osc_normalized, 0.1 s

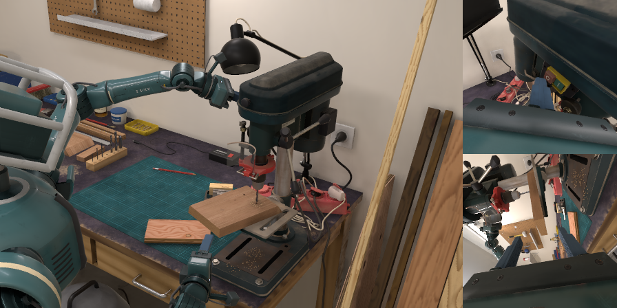R 443 154 186, 36 93 0, 0 0 -100, 72. L 615 471 449, 93 -5 -37, -6 -100 -3, 0. Camera 253 -933 1008, 19 87 -45, 98 -20 3

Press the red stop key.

[0.000, 0.000, 0.000, 0.000, 0.000, 0.000, -0.30, 0.019, -0.017, -0.001, 0.000, 0.000, 0.000, 1.00]
